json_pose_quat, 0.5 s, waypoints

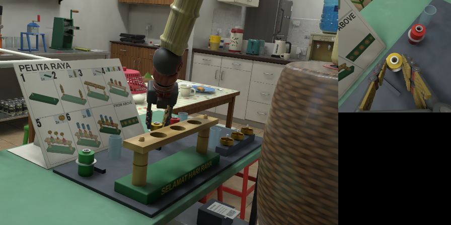R 676 -170 76, 41 -38 -83, -68 -73 0, 38. Camera -76 680 410, 62 -75 -25, -75 -65 9
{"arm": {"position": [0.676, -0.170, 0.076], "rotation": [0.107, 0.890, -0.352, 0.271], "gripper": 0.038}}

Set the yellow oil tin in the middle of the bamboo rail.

{"arm": {"position": [0.671, -0.166, 0.112], "gripper": 0.029}}
